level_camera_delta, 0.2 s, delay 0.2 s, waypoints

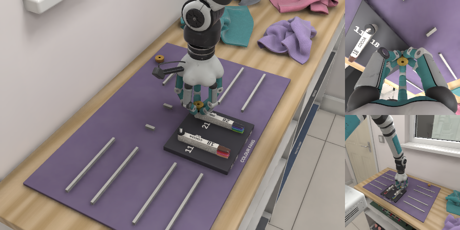R 66 654 766, 1 100 0, 58 0 81, 20, tips 0 -18 146, 17 -7 146, 12 14 146, -10 15 146, -17 -5 147. Base. Camera 713, 0 67 74, 100 -1 0

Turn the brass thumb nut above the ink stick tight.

R500499500501522501485t500517490i481511487m482487487r510480487l525499485 B500500500
